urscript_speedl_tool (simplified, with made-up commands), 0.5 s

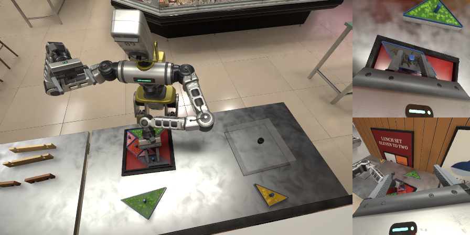R -395 475 496, 57 26 -78, -75 -20 -62, 110. L -134 865 349, 12 74 -66, -98 0 -18, 44. Base. Camera 1782, -1 81 58, 100 1 0

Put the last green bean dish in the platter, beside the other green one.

right: speedl(in_tool([0.000, 0.000, 0.000, 0.00, 0.00, 0.00]), a=5)
right: rq_move(0)
left: speedl(in_tool([0.082, 0.022, -0.034, 0.00, -0.01, 0.02]), a=5)
left: rq_move(153)
set_base([0.000, 0.000, 0.000])
